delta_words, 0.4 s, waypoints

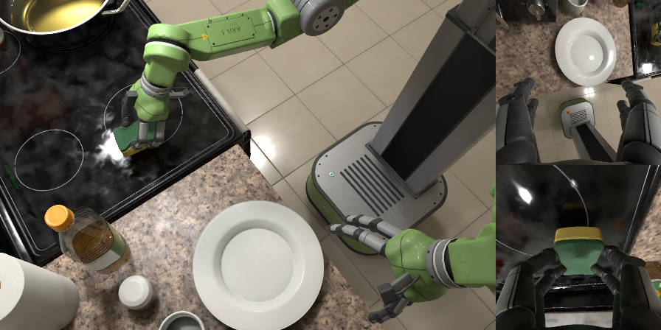R -243 811 442, -41 89 -19, 41 0 -91, 44, tips 18 -29 147, 18 31 147, -18 28 147, -18 -28 147. L 184 660 116, -42 90 12, -40 -31 86, 126, tips 18 74 147, 18 -74 147, -18 -74 147, -18 74 147. Camera 877, 0 91 41, 100 0 0

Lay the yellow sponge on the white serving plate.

R right 58 up 32 near 61 ccw 8 close 15t500505499i500493499m500496499r500504499 L right 21 up 12 near 15 tipaway 0
